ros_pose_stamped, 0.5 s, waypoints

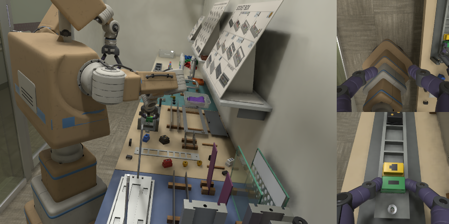R 500 55 48, 48 47 -74, 70 -71 0, 28, tips 0 -22 146, 0 23 146. L 346 237 282, 0 0 -100, 71 -70 0, 45, tips 0 31 146, 0 -31 146. Base. Camera -310 -841 627, 67 62 -40, 71 -69 12
right_pose: {position: {x: 0.4999, y: 0.0548, z: 0.0476}, orientation: {x: -0.862, y: -0.355, z: -0.335, w: 0.137}}
right_gripper: {position: 0.0281}
right_thumb: {thumb_x: 0.0000, thumb_y: -0.0217, thumb_z: 0.1456}
right_index: {index_x: 0.0000, index_y: 0.0230, index_z: 0.1460}
left_pose: {position: {x: 0.3461, y: 0.2366, z: 0.2823}, orientation: {x: 0.922, y: 0.386, z: 0.001, w: 0.002}}
left_gripper: {position: 0.0454}
left_thumb: {thumb_x: 0.0000, thumb_y: 0.0313, thumb_z: 0.1459}
left_index: {index_x: 0.0000, index_y: -0.0307, index_z: 0.1465}
base: {forward: 0.0000, left: 0.0000, turn_left: 0.000}

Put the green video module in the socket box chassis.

right_pose: {position: {x: 0.4998, y: 0.0547, z: 0.0364}, orientation: {x: -0.862, y: -0.355, z: -0.335, w: 0.137}}
right_gripper: {position: 0.0144}
right_thumb: {thumb_x: 0.0000, thumb_y: -0.0202, thumb_z: 0.1451}
right_index: {index_x: 0.0000, index_y: 0.0205, index_z: 0.1455}
left_pose: {position: {x: 0.3461, y: 0.2369, z: 0.2822}, orientation: {x: 0.922, y: 0.386, z: 0.001, w: 0.002}}
left_gripper: {position: 0.0452}
left_thumb: {thumb_x: 0.0000, thumb_y: 0.0314, thumb_z: 0.1459}
left_index: {index_x: 0.0000, index_y: -0.0312, index_z: 0.1465}
base: {forward: 0.0000, left: -0.0001, turn_left: 0.000}
